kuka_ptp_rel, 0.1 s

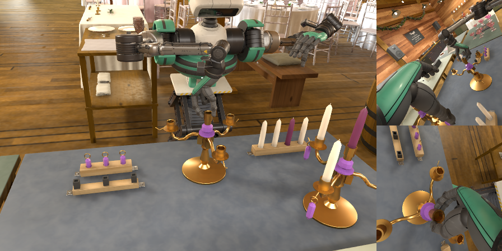R joints 110 35 -90 94 103 -108 -161, 495 -116 246, 30 27 -92, -67 -62 -40, 29, tips 15 25 124, 24 68 125, 6 70 125, -10 40 64, -21 40 58. L joints 127 105 -90 124 141 -62 -40, 382 263 392, 25 -44 -87, -43 75 -50, 96, tips 15 12 123, 21 -106 124, 4 -106 125, -13 -107 122, -28 -104 102. Torso joints 207. Base. Camera 1386 -409 716, -85 21 -49, 22 97 4

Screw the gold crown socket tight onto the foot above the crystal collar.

R: PTP_REL {A1 -0.59, A2 -0.23, A3 0.48, A4 -0.82, A5 1.49, A6 1.03, A7 10.89}
R: GRIP(13.5)
R: SET_ring({ring_x 0.0, ring_y 0.0, ring_z -1.3})
R: SET_little({little_x 0.5, little_y 0.0, little_z -1.2})
